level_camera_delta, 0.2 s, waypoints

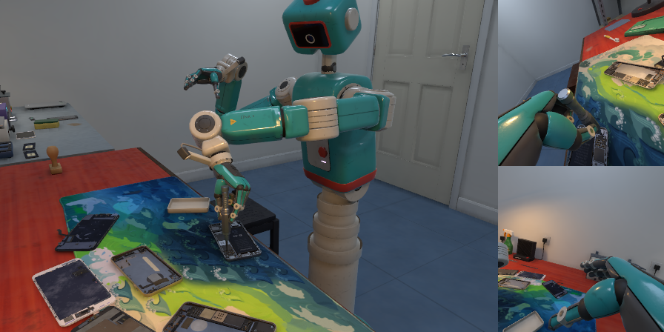R -112 110 934, -4 60 -80, -86 -43 -28, 63, tips 10 -8 81, 14 69 82, 3 70 83, -8 70 80, -19 69 68. L -39 276 569, -18 91 -37, -86 3 51, 5, tips 10 -20 82, 10 -40 83, 4 -30 43, -6 -28 37, -14 -27 35. Camera 1108, 0 31 95, 100 1 0

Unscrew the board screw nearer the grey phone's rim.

R500500500500500500500 L500496499500508500495t500491497i501509497r500500500l500500500
